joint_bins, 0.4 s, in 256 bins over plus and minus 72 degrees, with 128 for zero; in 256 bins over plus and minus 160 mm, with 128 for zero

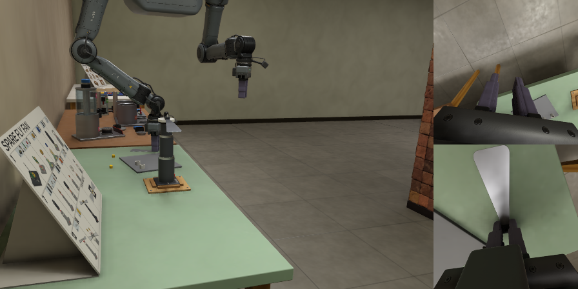R joints -1 24 -88 83 -1 -59 -149, 48 -61 14, 0 0 -100, -84 54 0, 14. L joints -29 3 -2 129 9 -101 -139, 264 257 274, -1 0 -100, 74 -67 0, 27. Torso joints 675. Base. Camera 1653 -607 438, -86 46 -23, 47 88 3

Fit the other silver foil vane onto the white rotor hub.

128 131 128 135 128 124 129 1 128 128 128 128 128 128 128 72 128 128 128 128
